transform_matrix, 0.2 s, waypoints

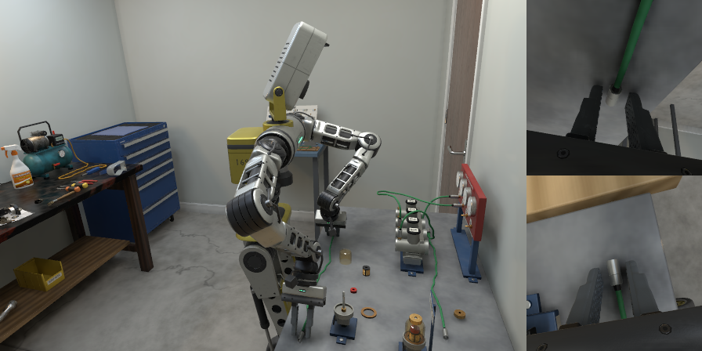R 164 -433 17, -4 -50 -87, -100 9 0, 26. L 210 118 18, 4 50 -87, -100 8 0, 26. Base. Camera 306 -1204 725, -25 91 -32, 97 24 -7
right matrix: -0.075 -0.996 -0.041 0.164 -0.863 0.085 -0.498 -0.433 0.500 -0.002 -0.866 0.017; gripper: 0.026
left matrix: -0.069 -0.997 0.043 0.210 -0.864 0.081 0.498 0.118 -0.500 -0.003 -0.866 0.018; gripper: 0.026
base: 0.000 0.000 0.000

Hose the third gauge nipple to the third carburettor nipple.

right matrix: -0.075 -0.996 -0.041 0.163 -0.863 0.085 -0.497 -0.433 0.499 -0.001 -0.867 0.016
left matrix: -0.068 -0.997 0.044 0.210 -0.864 0.081 0.496 0.118 -0.498 -0.004 -0.867 0.015
